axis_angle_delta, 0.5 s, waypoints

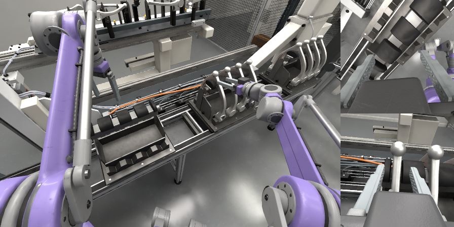R 705 -53 273, 67 66 -34, 70 -71 0, 44. L 372 374 355, 0 0 -100, 0 -100 0, 80. Camera 40 23 743, 62 19 -76, 29 -96 0

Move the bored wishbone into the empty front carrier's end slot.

right position: 3.2 3.3 -1.7; rotation: -0.03 0.99 -0.12 0.1; gripper: 3.4
left position: 0.0 0.0 0.0
